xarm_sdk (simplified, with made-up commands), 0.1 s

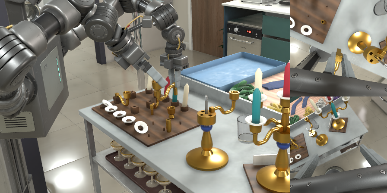R 497 -277 525, 55 30 -78, 39 -92 -8, 110. L 560 224 301, 0 2 -100, 76 -64 -1, 17. Camera 542 -1300 889, -6 92 -39, 100 4 -7
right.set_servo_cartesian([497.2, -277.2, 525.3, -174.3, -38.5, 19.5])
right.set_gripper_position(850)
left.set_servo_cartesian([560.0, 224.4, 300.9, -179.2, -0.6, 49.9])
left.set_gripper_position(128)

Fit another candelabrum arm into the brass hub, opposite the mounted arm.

right.set_servo_cartesian([497.4, -276.8, 525.0, -174.3, -38.5, 19.5])
left.set_servo_cartesian([592.0, 180.1, 298.2, -179.6, -0.3, 43.2])
left.set_gripper_position(74)
